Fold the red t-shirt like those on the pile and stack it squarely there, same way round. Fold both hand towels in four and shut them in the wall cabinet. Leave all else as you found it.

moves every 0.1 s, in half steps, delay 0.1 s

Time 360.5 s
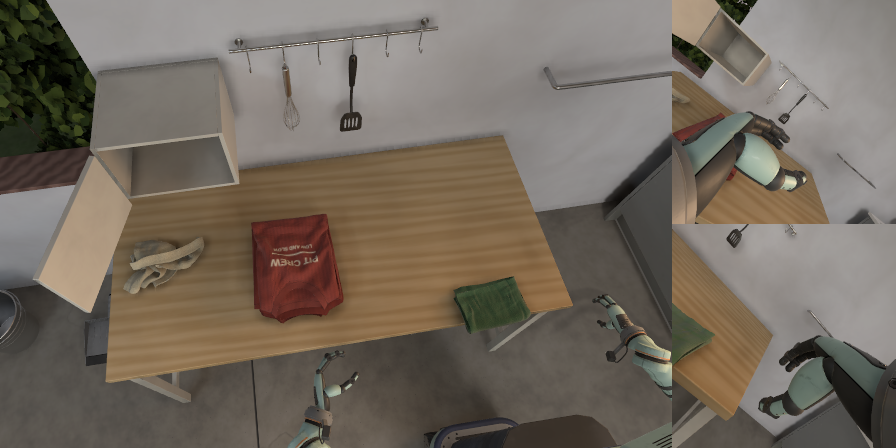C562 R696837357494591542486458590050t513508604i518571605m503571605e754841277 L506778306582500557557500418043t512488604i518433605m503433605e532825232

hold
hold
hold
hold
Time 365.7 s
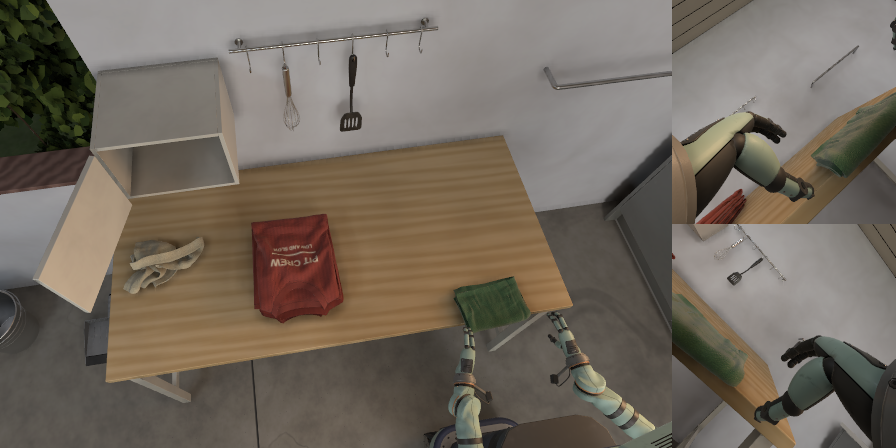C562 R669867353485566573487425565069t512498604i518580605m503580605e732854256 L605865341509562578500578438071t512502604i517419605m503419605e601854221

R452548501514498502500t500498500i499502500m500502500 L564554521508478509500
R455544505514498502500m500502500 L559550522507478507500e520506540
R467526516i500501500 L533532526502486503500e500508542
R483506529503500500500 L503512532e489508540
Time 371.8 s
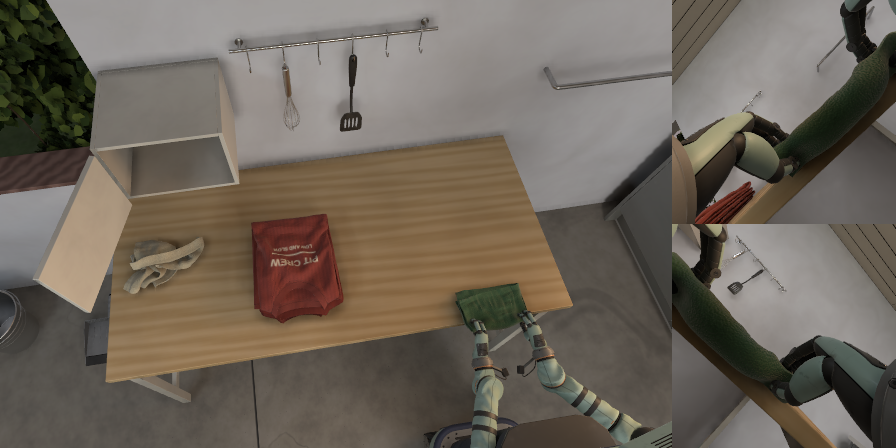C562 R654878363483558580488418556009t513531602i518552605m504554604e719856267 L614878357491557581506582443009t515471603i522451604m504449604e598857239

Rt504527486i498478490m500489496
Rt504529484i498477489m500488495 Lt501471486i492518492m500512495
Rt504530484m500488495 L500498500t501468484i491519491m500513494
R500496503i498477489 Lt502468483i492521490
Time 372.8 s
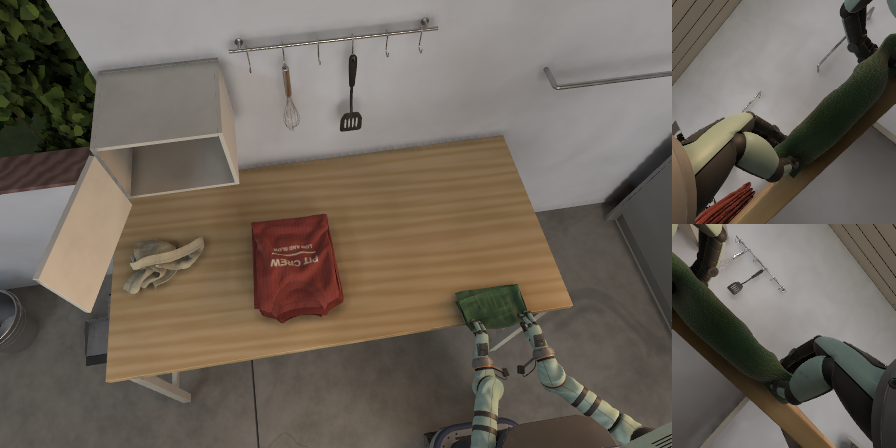C562 R654877363483558580488418556007t513531603i518550605m504552605e719856267 L615877357492557582506582443007t514471604i519452605m503451605e598857239

L498498501
Lm501515493
Li497525487
Lt504466481
Li497526487
Lt505465481
R500492503502500499500 L498492501
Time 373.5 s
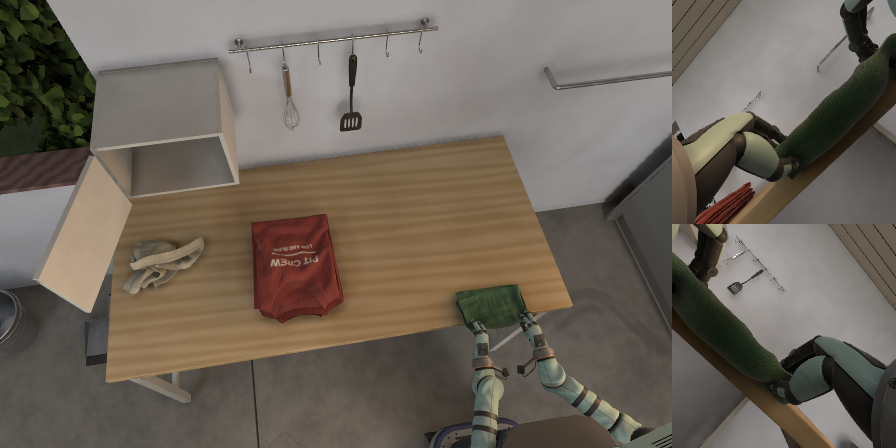C562 R654877363483558580488418556007t513531603i518550606m504552605e719856267 L615877357492557582506582443007t513471604i518452606m501451605e598857239

R499482506 L497482502m503515493e500500500
R499474506503500500500 L498476504503498500500i497526486
R499472506i499475487e507498510 L498474504t505464480
R499466508506500501500e515496521 L499464508506500501500e495502506
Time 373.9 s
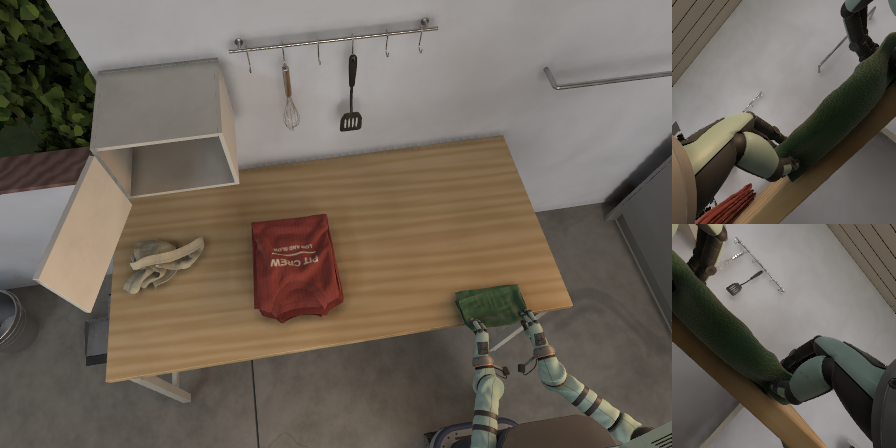C562 R654874364483557581488418555006t513532603i517550606m504551605e719856267 L614875358491557582506582444007t513472604i518453606m500452606e599857239

R498456514508500501500e510496525 L498454514508500501500i497526486e481502515
R497450517509500503500 L498450518510500500500e480500521
R497448519509500503500 L497450519510500500500e482500523
R497448519509500503500 L495448518510500500500e478500525
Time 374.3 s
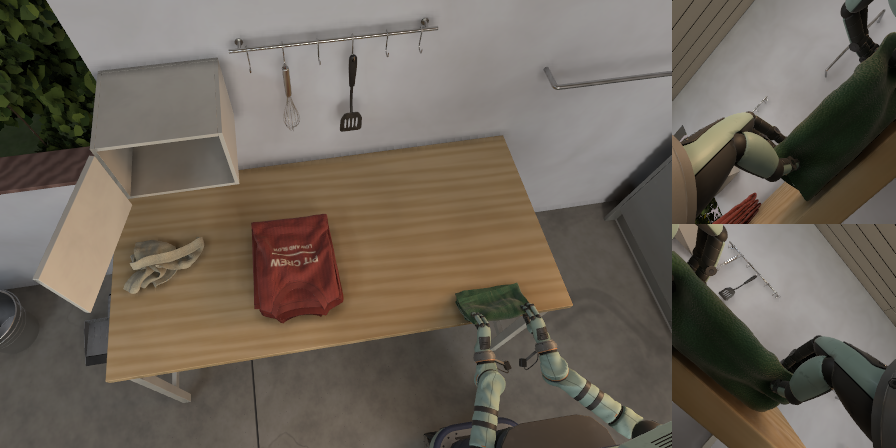C562 R654865368482552584489414551006t513532603i517551606m504551605e721855273 L614865362491552585506586449007t513472604i518453606m500452606e596857243

R495448518511500502500m500487494 L495448518510500500500m504515492e475498527
R496446522510500500500 L496446522508500501500e468496534
R495442528508500501500 L495444528508500501500t505464480e462494543
R495442531509500503500t505532482 L495442531511500502500e457492550
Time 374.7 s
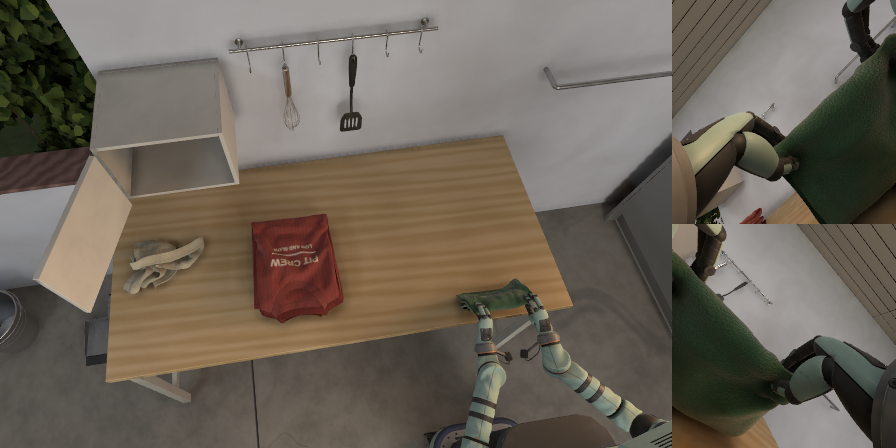C562 R653853374481546587490411545006t513532603i517551606m504551605e719854278 L613853367490546588505589454007t514471604i519453606m507452606e589856251

R495442531511500502500i499474487 L495442531511500502500e454486554
R496442529511500502500 L495442531510500500500e454482556
R496442529509500503500 L495440531510500500500e462480553
R498458521 L497458519e481486535
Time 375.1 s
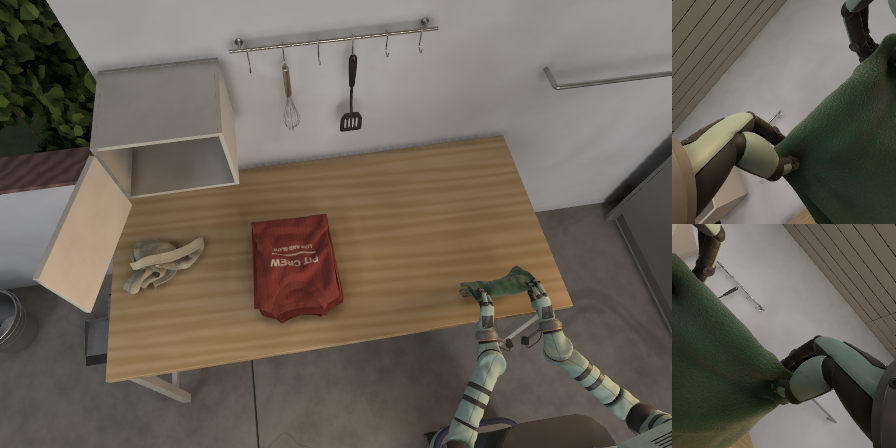C562 R651841381481539590492408538006t513533603i518551606m504552606e717852285 L612841375490539591504592461007t513471604i519453606m508452606e580853262

R499480506503500500500 L499480506e495494513
Le500500503
hold
hold
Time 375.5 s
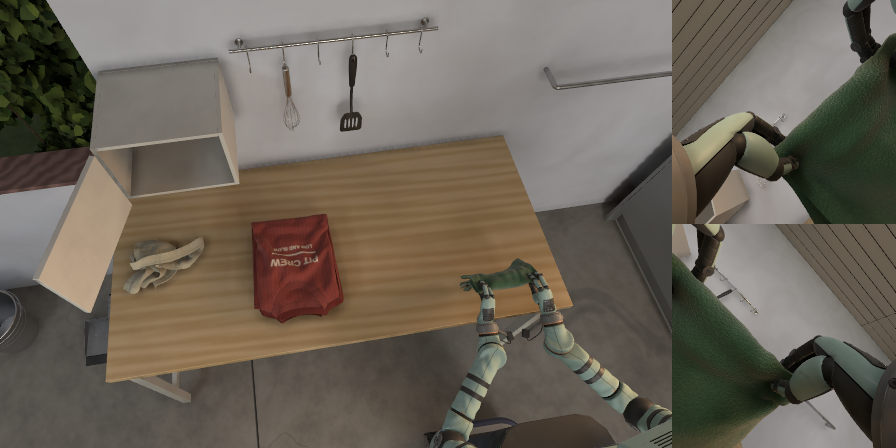C562 R651837383480538591492407537006t513533603i518551606m504552606e717852286 L611837377490538592504593463007t513471604i519453606m508452606e579852264

hold
hold
hold
hold
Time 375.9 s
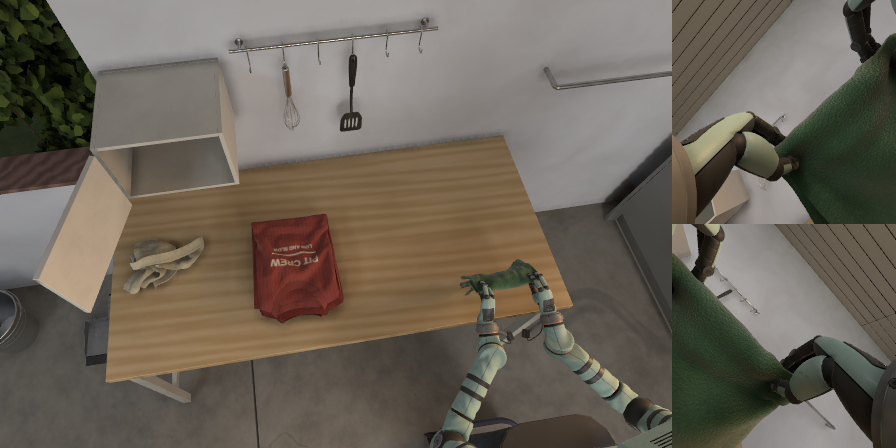C562 R651837383480538591492407537006t513533603i518551606m504552606e717852286 L611837377490538592504593462007t513471604i519453606m508452606e579852264

hold
hold
hold
hold
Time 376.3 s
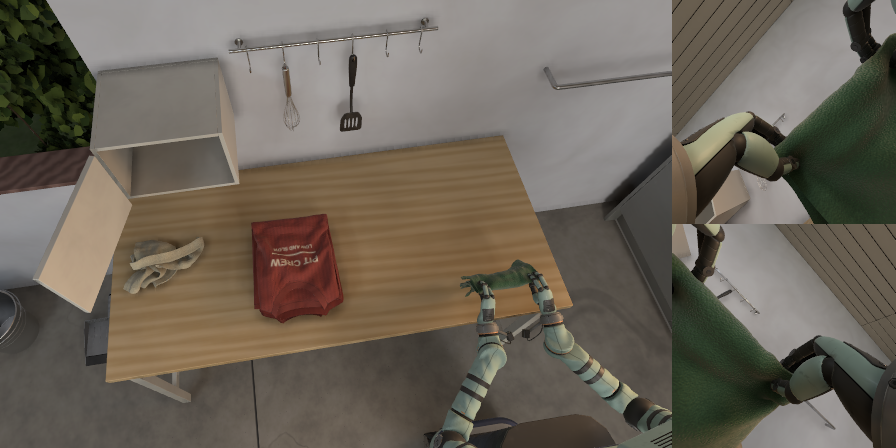C562 R651837383480537591492407537006t513533603i518551606m504552606e717852286 L611837377490538592504593463007t513471604i519453606m508452606e579852264

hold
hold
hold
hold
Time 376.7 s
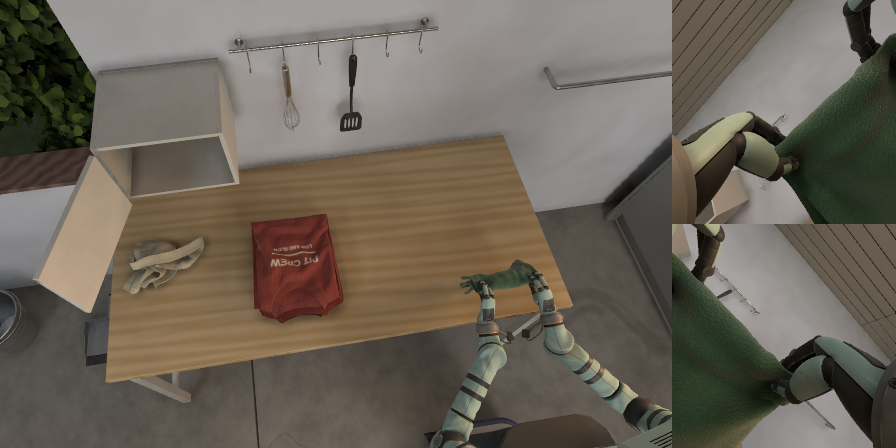C562 R651837383480537591492407537006t513533603i518551606m504552606e717852286 L611837377490538592504593462007t513471604i519453606m508452606e579852264

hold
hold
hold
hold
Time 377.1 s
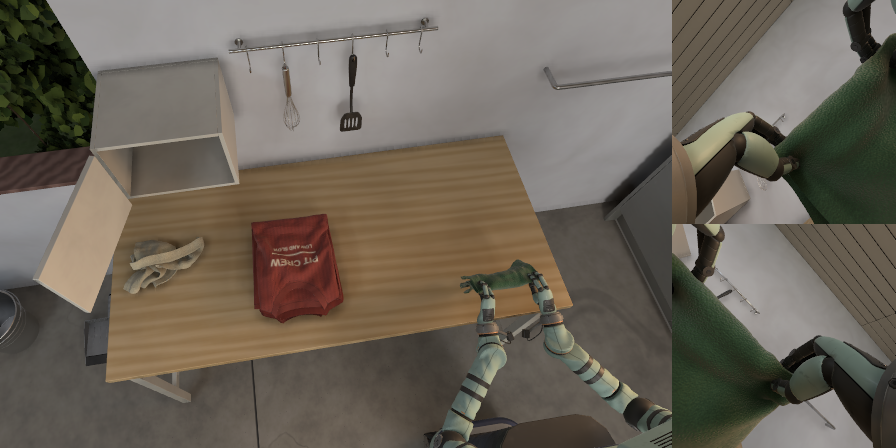C562 R651837383480537591492407537006t513533603i518551606m504552606e717852286 L611837377490538592504593462007t513471604i519453606m508452606e579852264

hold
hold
R496474515e504486531 L497476517501502502500
R493454532e501478550 L492454535
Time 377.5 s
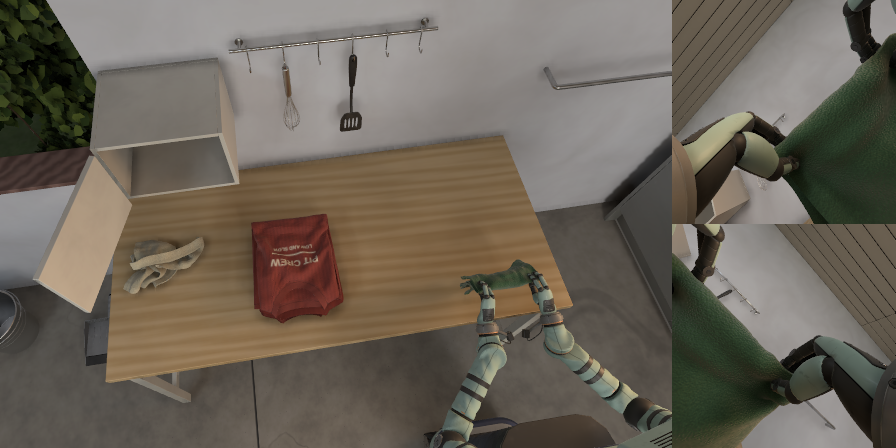C562 R651837383480538591492407537006t513533603i518551606m504552606e718851289 L611837377490538592504593462007t514471604i519453606m508452606e579851266

R492448537500502500500e489478547 L490448538500502500500
R492448537e483480541 L492448537
R492446535500502500500e481480540 L492444537502502499500
R494446533e481478540 L491444536
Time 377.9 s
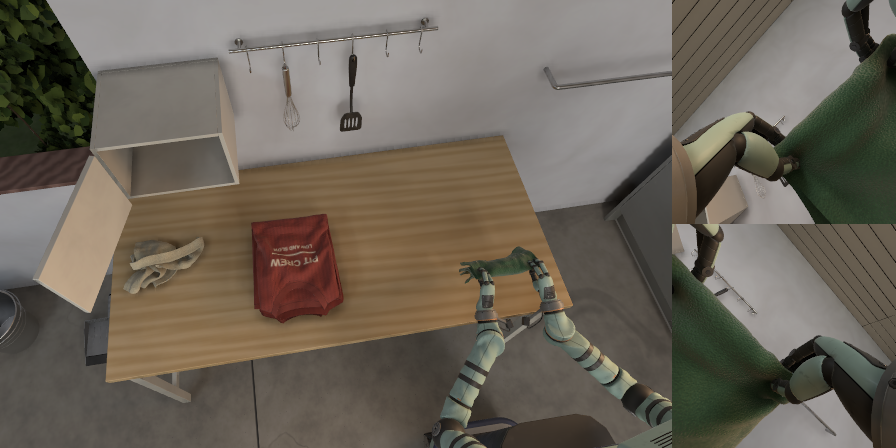C562 R649827391481538591493407537006t513533603i518551606m504552606e716847296 L609827385491538592503593462007t514471604i519453606m508452606e578848273

R491444533502502499500e480476541 L491446536500502500500
R492446535e480472541 L492446537
R492448535500502500500e481470540 L492446537501502502500
R492446535e480468541 L492446537501502502500
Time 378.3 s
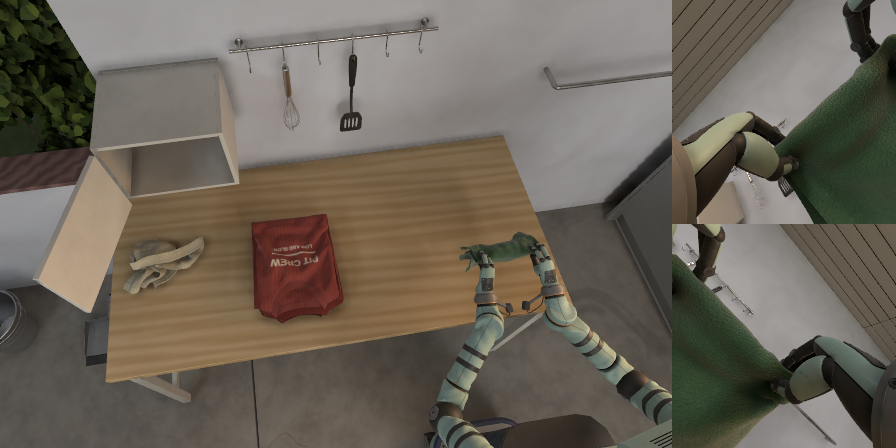C562 R648816399483538591493407537006t513533603i518551606m504552606e712842305 L608816394492538592503593462007t514471604i519453606m508452606e576842283

R492446535501502502500e480468541 L492446537500502500500
R492446535e486460544 L491446536
R492446535500502500500e492454547 L491446536500502500500
R492446535e490452546 L492446537
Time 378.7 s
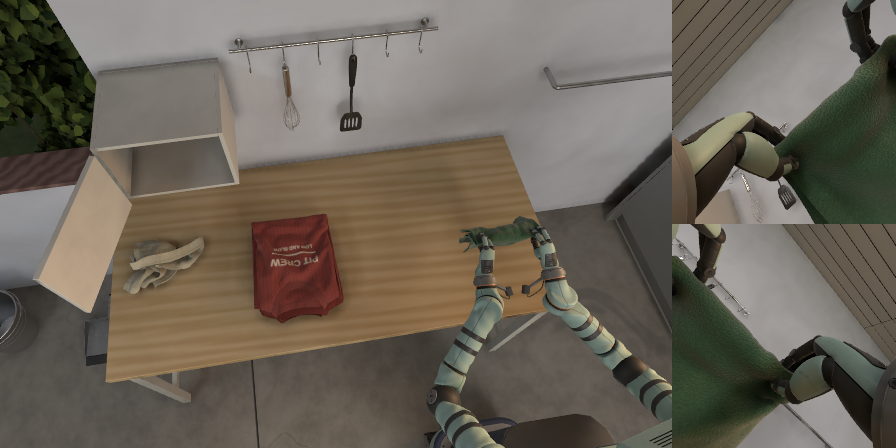C562 R645804409484537591494407537006t513533603i518551606m504552606e708832316 L605804404494538592503593462007t514471604i519453606m508452606e573831295

R491446533502502499500e485454537 L492448537502502499500
R494444533502504499500e480454534 L492446537503504500500
R494446533 L491444536
R492448535 L491446536500502500500
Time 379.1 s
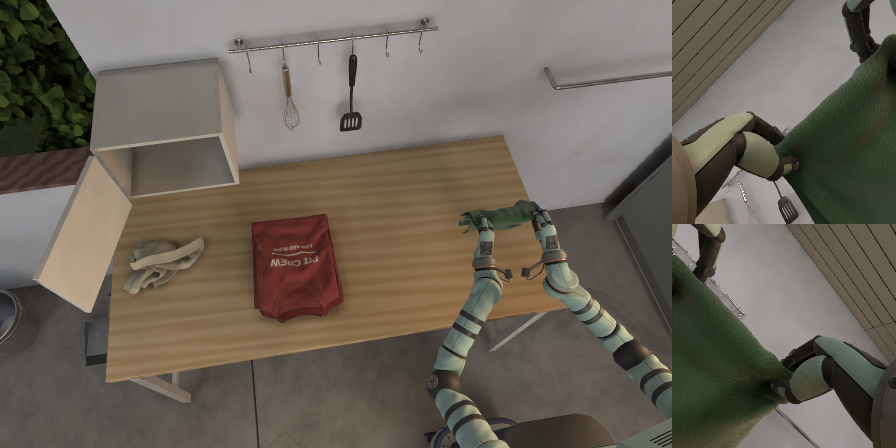C562 R644794416486537592494407537006t513533603i518551606m504552606e705824322 L604794412495537593502593463007t514471604i519453606m508452606e573824301

R492446535501502502500 L492446535
R493446532 L494446536500502500500
R493446532500502500500 L492446537
R492446535 L491446536501502502500
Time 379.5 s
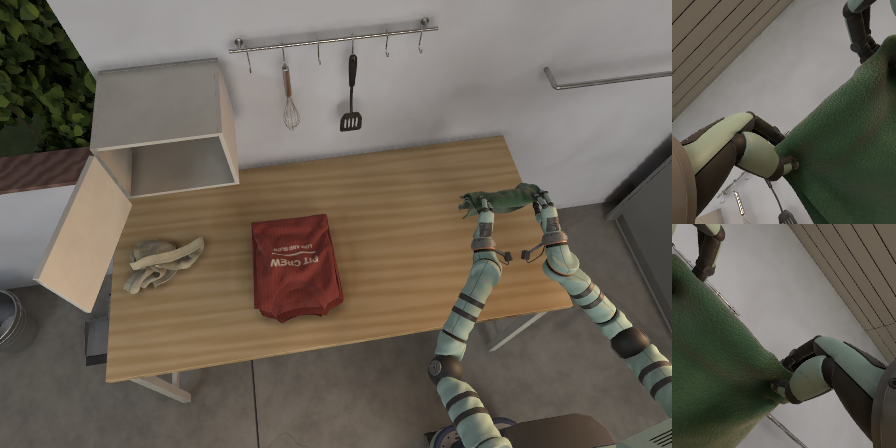C562 R642782426487537592495407537006t513533603i518551606m504552606e699812329 L602782422497538593502593462007t514471604i519453606m508452606e573809310

R492446535500502500500 L492446535
R493446532 L492444535500502500500
R493446532500502500500 L492446535
R495448531 L493450532500502500500
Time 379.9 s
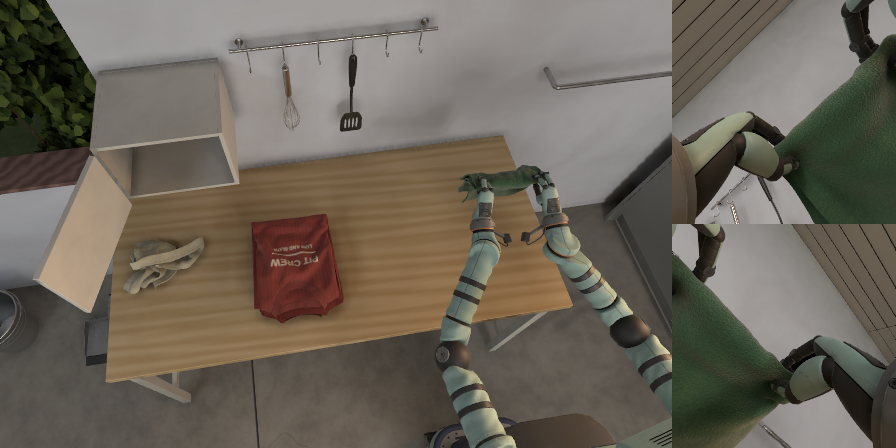C562 R640771434488538592495407537006t513533603i518551606m504552606e693798333 L600771431498538593501593462007t514471604i519453606m508452606e577796316

R499466516 L497468517
hold
L501492494
hold
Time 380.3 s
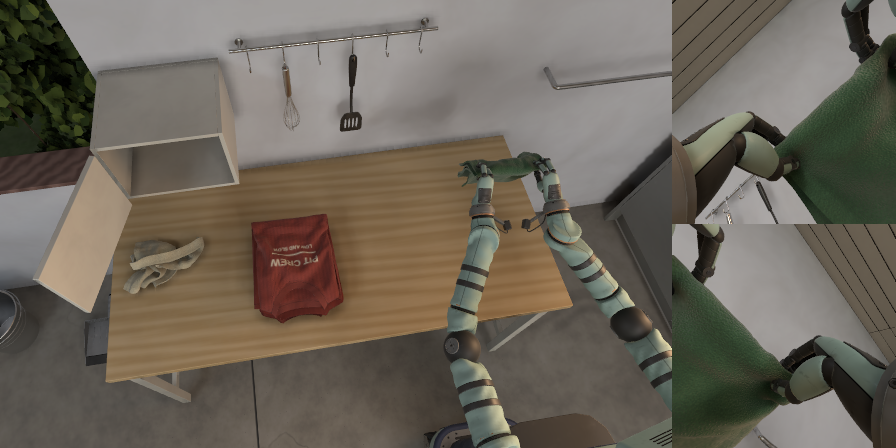C562 R639766438488538592495407538006t513533603i518551606m504552606e691793334 L599766435499538593500593462007t514471604i519453606m508452606e579791318

hold
hold
L500496493
R503494493
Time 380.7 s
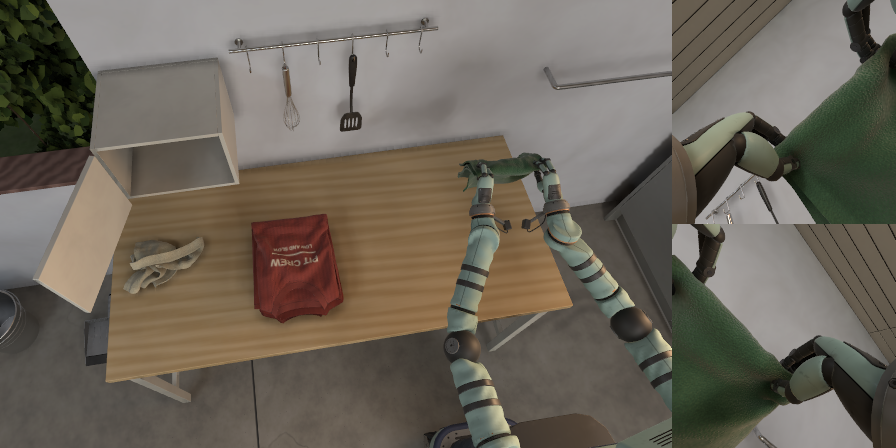C562 R639766438489538592495407538006t513533603i518551606m504552606e691793334 L599766435499538593500593462007t514471604i519453606m508452606e579791318

L500494493
hold
hold
hold
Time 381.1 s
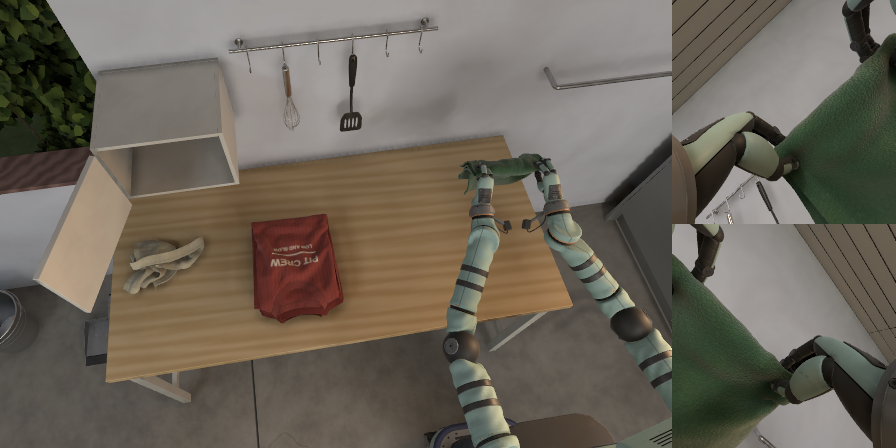C562 R639765438489538592495407538006t513533603i518551606m504552606e691793334 L599766435499538593500593462007t514471604i519453606m508452606e579791318

hold
hold
hold
hold
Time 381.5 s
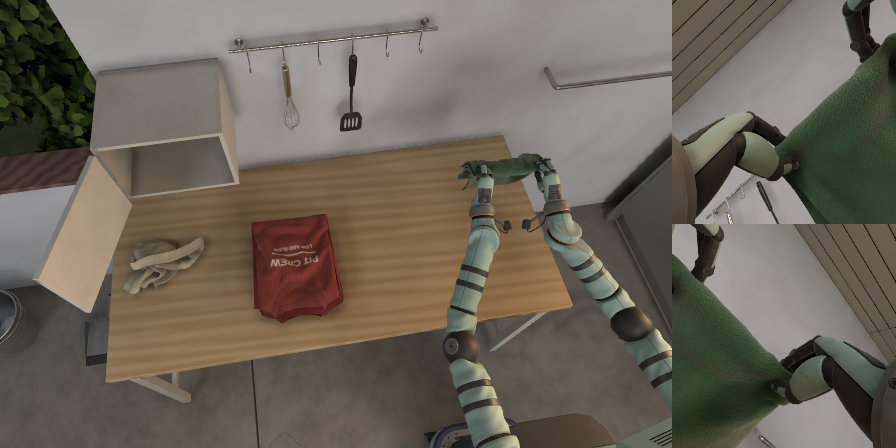C562 R639765438489538592495407538006t513533603i518551606m504552606e691793334 L599766435499538593500593462007t514471604i519453606m508452606e579791318

hold
hold
hold
hold
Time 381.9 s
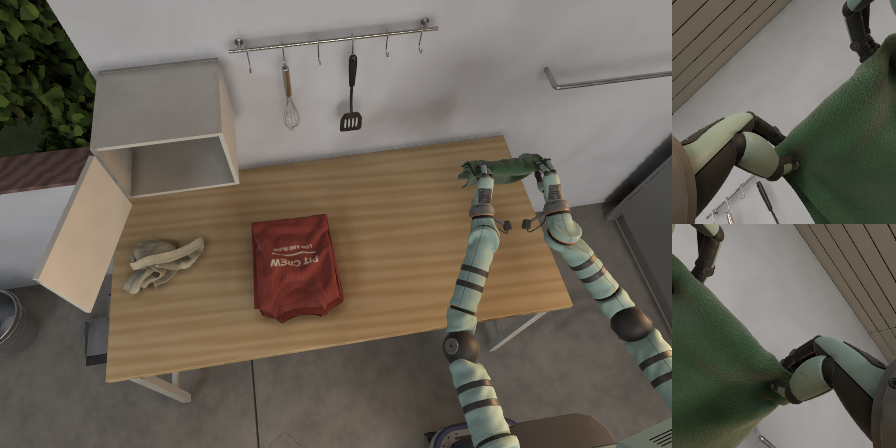C562 R639765438489538592495407538006t513533603i518551606m504552606e691793334 L599766435499538593500593462007t514471604i519453606m508452606e579791318

hold
hold
hold
hold
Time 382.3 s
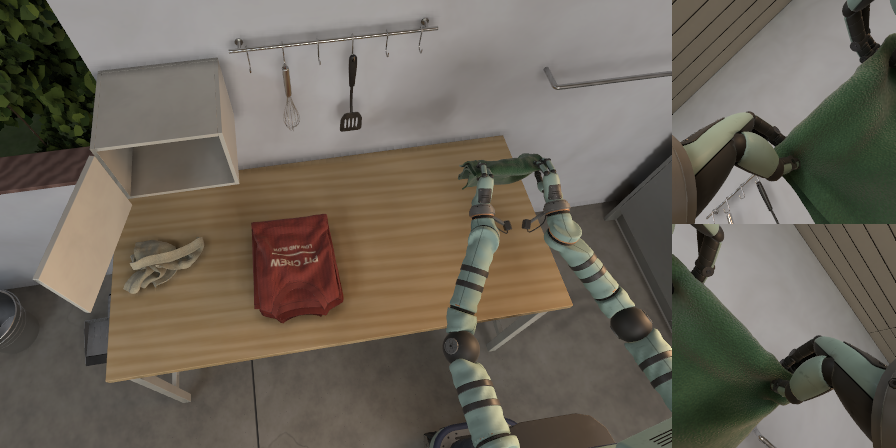C562 R639765438489538592495407538006t513533603i518551606m504552606e691793334 L599766435499538593500593462007t514471604i519453606m508452606e579791318

R499496496503502500500 L499496498502502499500
R496496498503506500500 L495496503502504499500
R494496499500506500500 L492494506501506502500
R494496499500504500500 L491494504
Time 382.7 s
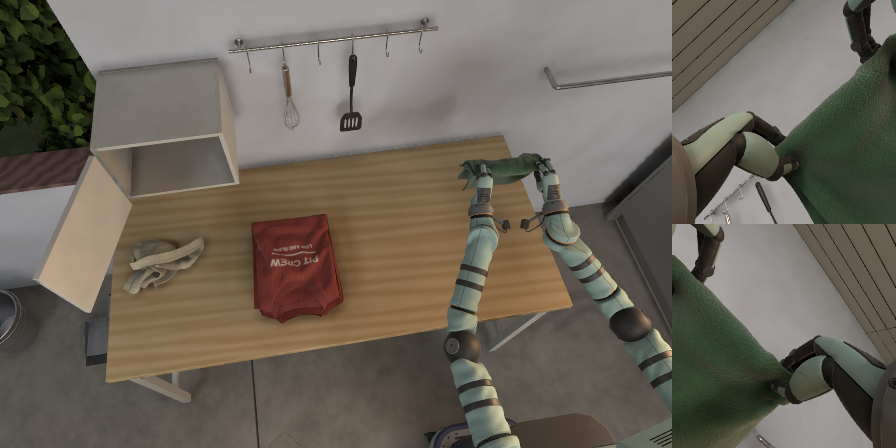C562 R638765438490537592496407537006t512533603i518551606m504552606e689793334 L598766436500537593500593463007t514471604i519453606m508452606e579791318

R496496498500504500500 L492494503500504500500
R496494498500506500500 L497494502500506500500
R499496496 L499496498
hold
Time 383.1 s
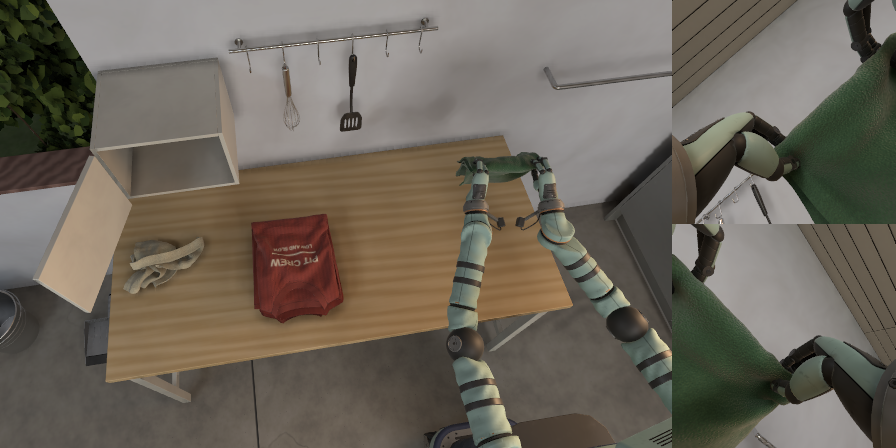C562 R637765439494538593498407537006t512533603i518551606m504552606e686790333 L597766439504538593498593462007t514471604i519452606m508452606e581788319

hold
hold
hold
hold
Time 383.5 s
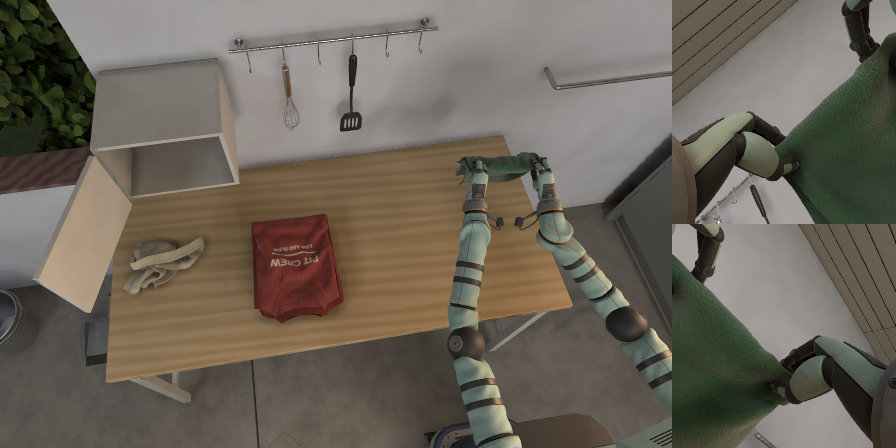C562 R637766439494538592498407537006t512533603i518551606m504552606e686790333 L597766439504538593498593462007t514471604i519452606m508452606e581788319

L501494492
hold
hold
hold
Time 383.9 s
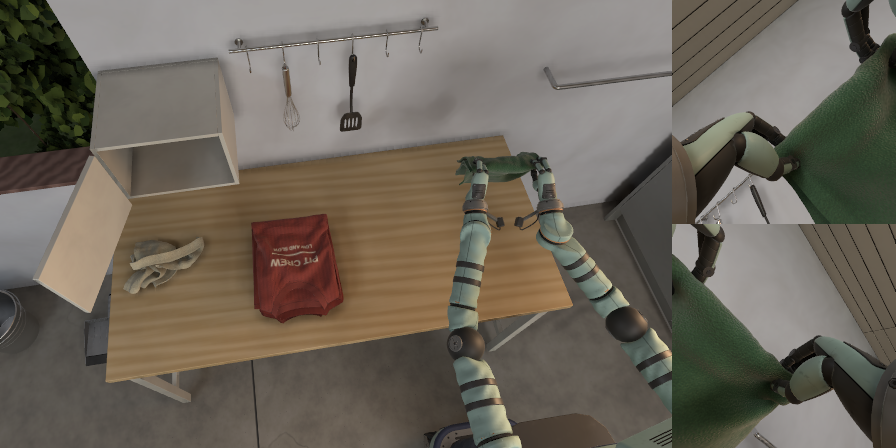C562 R637766439494538592498407537006t512533603i518551606m504552606e686790333 L597766438504538593498593462007t514471604i519452606m508452606e581788319

L501494492 B500502500
B501507501
L497494492 B501513501
B502519502
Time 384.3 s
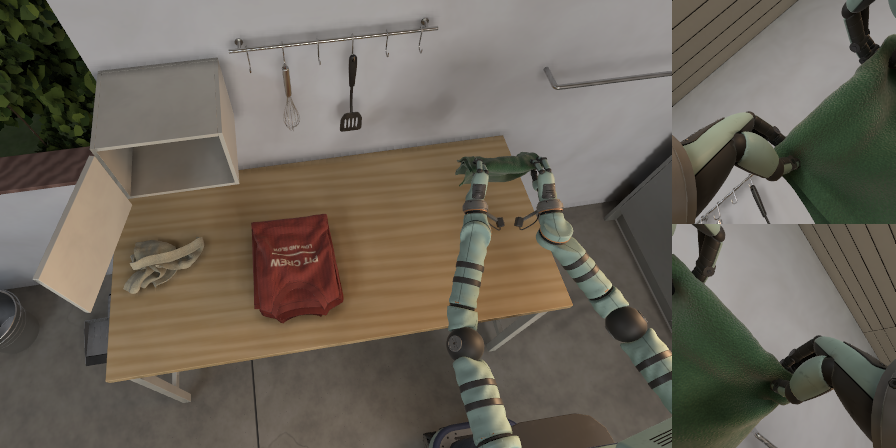C562 R636765439494538592498407537006t512533603i518551606m504552606e684790333 L596765438504538593498593462007t514471604i518452606m508452606e579788318

B503525503
B503530503
B503535503
B504540504
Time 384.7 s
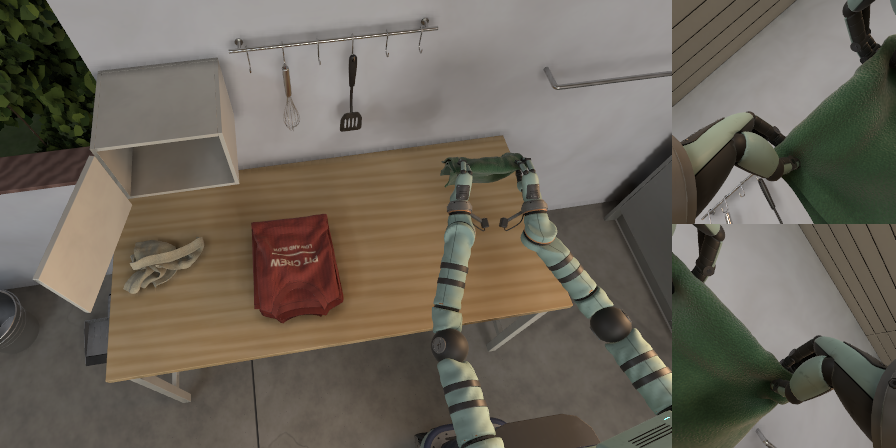C562 R624766438493538592497407538006t512533603i518551606m504552606e673790333 L583765437503538593498593462007t514471604i519452606m508452606e568788317

B505545505
B505550505
B506554505
B506557506
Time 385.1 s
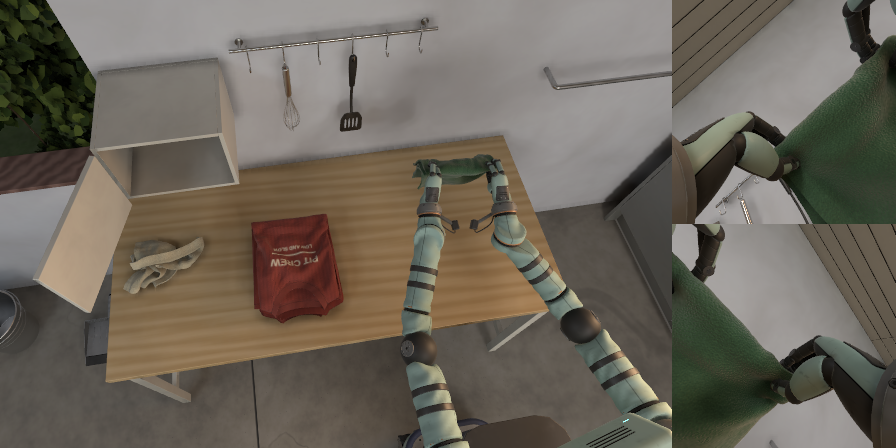C562 R599766437492538592497407537006t512533603i518551606m504552606e646790332 L558765435501538593499593462007t514471604i519452606m508452606e541788314

B506561506
B506564506
B507566507
B507568507
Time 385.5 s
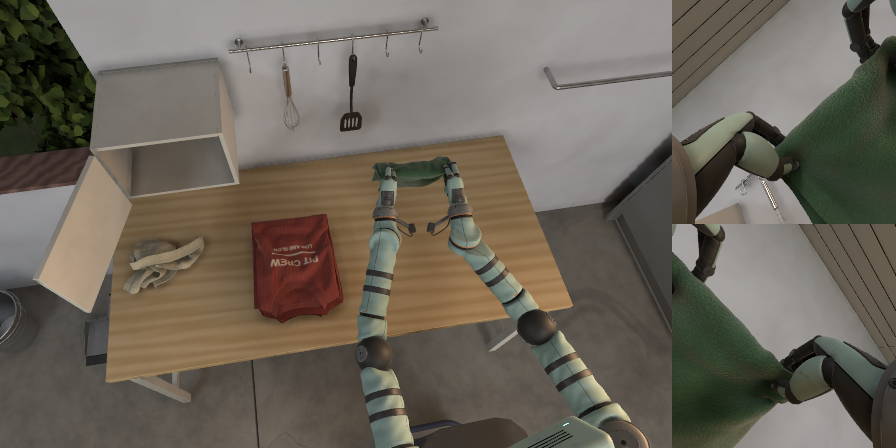C562 R571766434490538592496407537006t512533603i518551606m504552606e624790330 L531765432500538593500593462007t514471604i519452606m508452606e519788312

B507571507
B507572507
B507572507
B507572508
